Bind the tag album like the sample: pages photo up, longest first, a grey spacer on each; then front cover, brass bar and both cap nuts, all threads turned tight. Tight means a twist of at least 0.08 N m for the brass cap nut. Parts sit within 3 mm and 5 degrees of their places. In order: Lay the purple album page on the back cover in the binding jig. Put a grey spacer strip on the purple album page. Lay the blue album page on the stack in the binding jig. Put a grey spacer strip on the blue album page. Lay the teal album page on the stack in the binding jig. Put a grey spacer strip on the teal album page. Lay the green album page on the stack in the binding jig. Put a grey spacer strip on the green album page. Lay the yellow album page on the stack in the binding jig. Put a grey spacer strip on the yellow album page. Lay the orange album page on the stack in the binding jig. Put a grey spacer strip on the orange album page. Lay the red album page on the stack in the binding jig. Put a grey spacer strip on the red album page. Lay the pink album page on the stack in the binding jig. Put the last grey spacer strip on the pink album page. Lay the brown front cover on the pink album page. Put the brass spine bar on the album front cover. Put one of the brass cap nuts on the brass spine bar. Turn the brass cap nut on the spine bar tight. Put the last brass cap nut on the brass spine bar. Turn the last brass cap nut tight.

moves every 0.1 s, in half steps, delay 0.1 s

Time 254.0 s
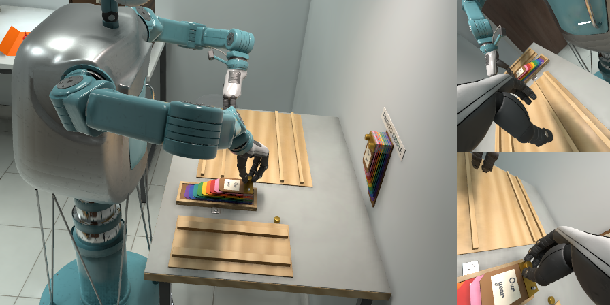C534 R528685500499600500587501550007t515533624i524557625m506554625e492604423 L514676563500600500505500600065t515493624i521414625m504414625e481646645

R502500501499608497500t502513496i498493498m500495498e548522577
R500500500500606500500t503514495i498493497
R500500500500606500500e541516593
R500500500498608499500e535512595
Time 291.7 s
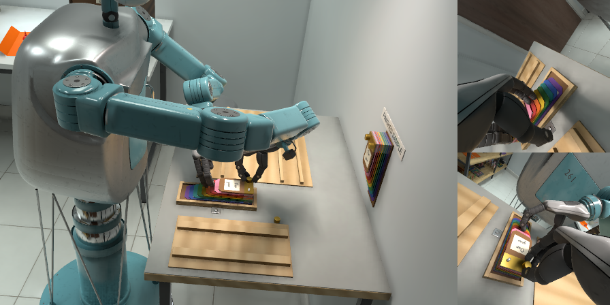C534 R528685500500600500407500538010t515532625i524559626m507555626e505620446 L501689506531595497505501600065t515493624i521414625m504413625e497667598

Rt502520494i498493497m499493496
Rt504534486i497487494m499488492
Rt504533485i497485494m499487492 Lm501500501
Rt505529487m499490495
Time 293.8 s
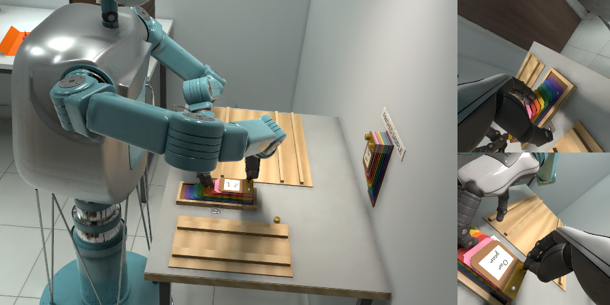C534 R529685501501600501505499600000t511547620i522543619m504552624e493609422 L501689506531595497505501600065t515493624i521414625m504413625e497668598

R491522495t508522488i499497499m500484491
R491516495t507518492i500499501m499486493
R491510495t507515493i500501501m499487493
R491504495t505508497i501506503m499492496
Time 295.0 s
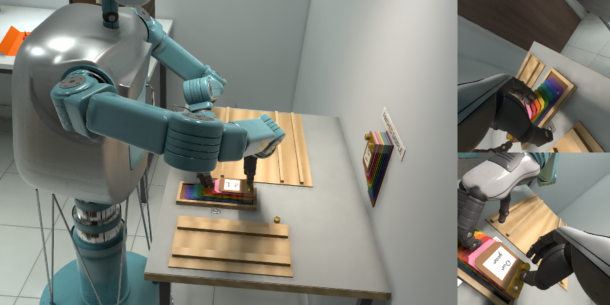C534 R528684500500600500505500600027t516524624i524568626m507566626e493609422 L501689506531595497506501600065t515493624i521414625m504414625e497668598

hold
hold
hold
R500502500500454500500 Lm500499500
R500502500500408500500e532550540
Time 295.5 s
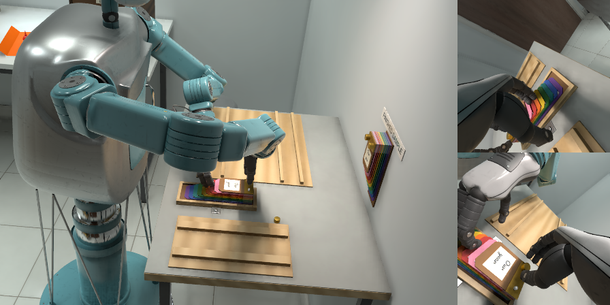C534 R528684501500600500505500600024t515527624i524566626m507566626e493609422 L501689506531595497506501600065t515493624i521414625m504413626e497668598

R500500500500390500500
R499498502500388500500e547526583
R500500500500388500500
R500500500500390500500e537508596
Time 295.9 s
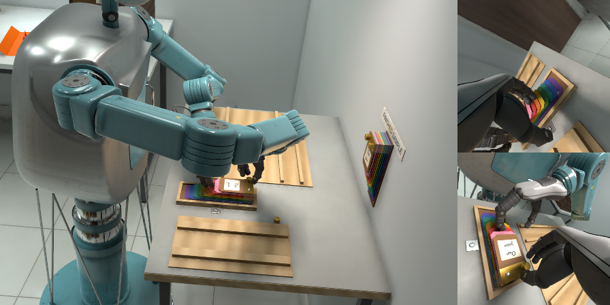C534 R528684500500600500436500577024t515527624i524566626m507566626e501618434 L501689506531595497506501600065t515493624i521414625m504413625e497667598

R500502500498390499500
R501500498498388499500e523496592
R501500498498388499500
R501500498497388498500e508486565
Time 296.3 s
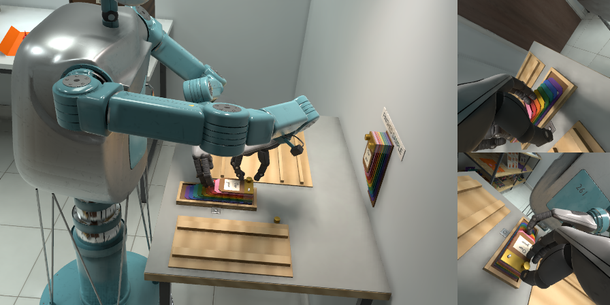C534 R528684500500600501400500506024t515527624i524566626m507566626e507619453 L501689506531595497505501600065t515493624i521414625m504413625e497667598

R501500498497388498500
R503500499498396499500e501480533
R503500499500436500500
R501500498500478500500
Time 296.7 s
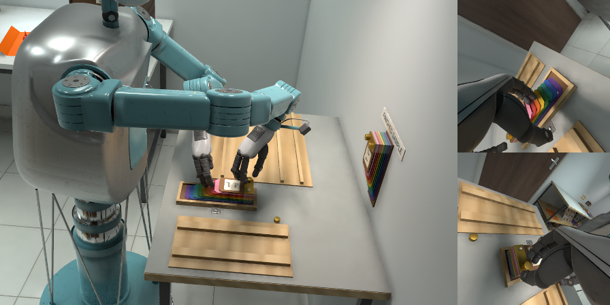C534 R528684500500600500427500431024t515527624i524566626m507566626e508616464 L501689506531595497505501600065t515493624i521414625m504413625e497667598

R500502500
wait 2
R500500500500500500500
R500502500
R499504497
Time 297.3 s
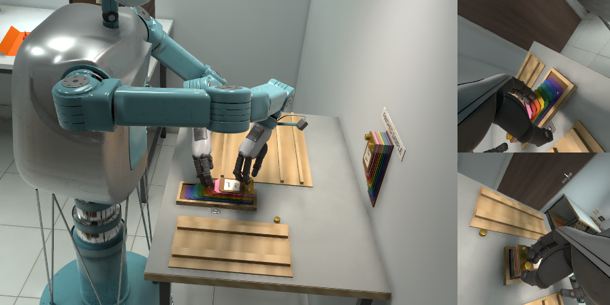C534 R528684500500600500434500424024t515527624i524566626m507566626e508616464 L501689506531595497505501600065t515493624i521414625m504413625e497667598

R499506497
R498506499
hold
R500502500
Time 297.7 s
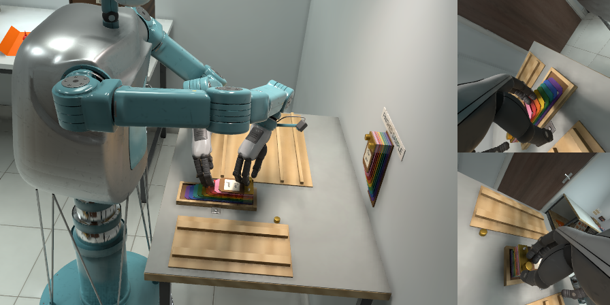C534 R528685500500600500434500424024t515527624i524566626m507566626e508616464 L501689506531595497505501600065t515493624i521414625m504413625e497667598

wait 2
Rt500505500i500494500m500494500
hold
Ri500494500m500494500 Lm501499501
Rt500504500i500494500m500494500
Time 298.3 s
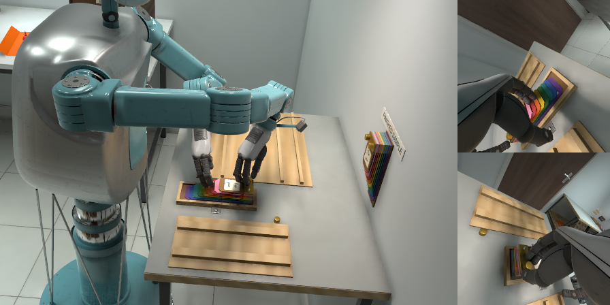C534 R528685500500600500434500424017t515531624i524562626m507562626e508616464 L501689506531595497505501600065t515493624i521414625m504413625e497667598

Rt500499500i500494500m500494500
Ri500494500m500494500
Rt500502499i500498499m500499499
Rt501516495i498492496m499493496
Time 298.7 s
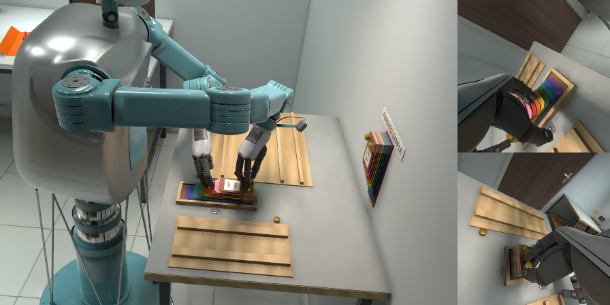C534 R527685500500600500434500424011t515530625i524557626m507556626e508616464 L501689506532595497505501600065t515493624i521414625m504413626e497667598

Rt503530488i497486493m499487492
Rt504537482i496481491m498483490
hold
Rt504535483
Rt506534483i491486493m495483490
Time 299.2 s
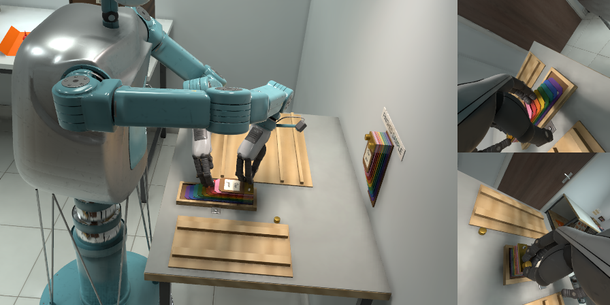C534 R527685500500600500435500424004t514535623i529553624m509555625e508616464 L501689506532595497505501600065t515493624i521414625m504413626e497667598

Rt513527486i491484492
Rt511520490i492485494m495483491
Rt510516493i497486494m496485492 Lm500499500
Rt508501501i503496498m498494496
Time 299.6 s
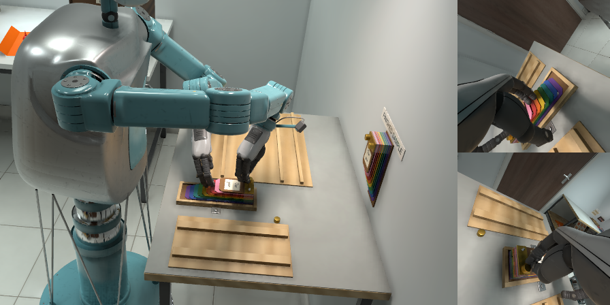C534 R527685499500600499434499425000t508551617i518553624m508555625e508616464 L501689506532595497505501600065t515493624i521414625m504414626e497667598

Rt505483506i504509501m500506499
Rt504476507i503512501m501510500 Lm501498500
Rt505473507i502514501m500508500
Rt507471507i502508500
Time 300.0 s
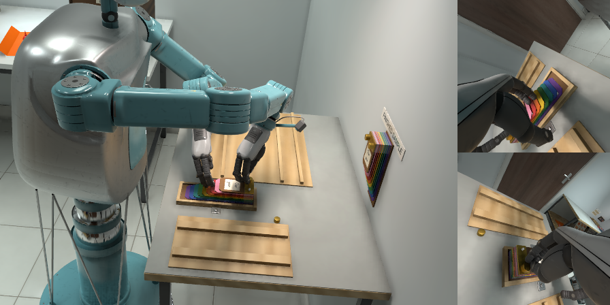C534 R527685500500600500435500424000t508548618i522559625m507562625e508616464 L501689506532595498505501600065t515493624i521414625m504413625e497667598

Rt510476504i501503500
Rt505492501
Rt501504500
Rt498508499
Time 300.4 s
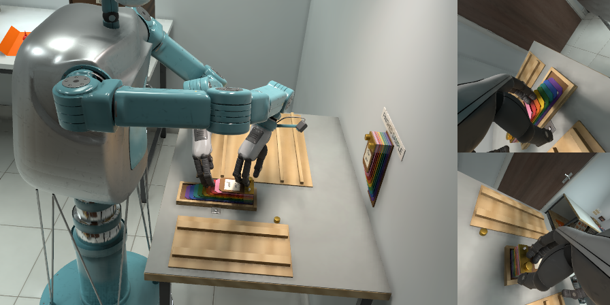C534 R528685500500600500434500424033t517519625i524567625m506567626e508616464 L501689506531595497505501600065t515493624i521414625m504413625e497668598

hold
Lm501500501
hold
R500502500m500499499
R501502498t500505499i499497499m500496498
R503502499t501511498i499494499m500494498
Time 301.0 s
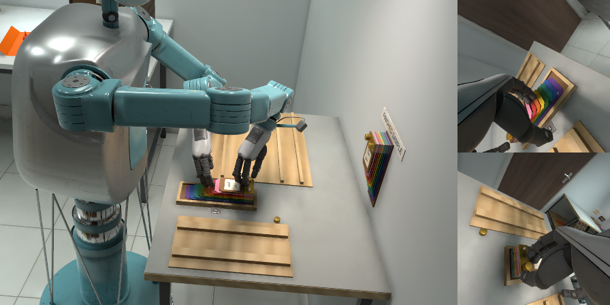C534 R528685500500600500434500424025t515527624i524567625m506566625e508616464 L501689506532595497505501600065t515493624i521414625m504413625e497667598

Rt501517495i499491497m500492497
R500502500t501516495i499492498m499492498 Lm500499501
Rt501515495i499493498m499493498
Lm500500501
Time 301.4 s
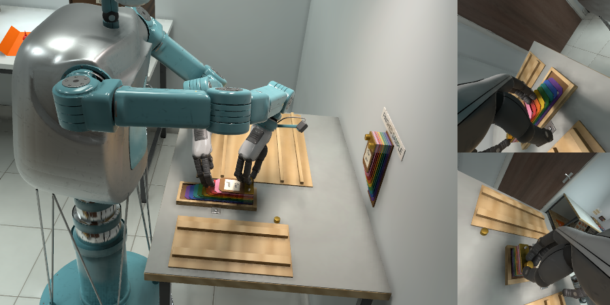C534 R528686500500600500434500424009t516535622i523559623m506559623e508617464 L501689506531595497505501600065t515493624i521414625m504413625e497667598

Rt501514495i499494499
Rt501515495
Rt501516495m500496499
Ri499493498m500495499
hold
Rt501516494
R498502499500524500500t501517494m500495498
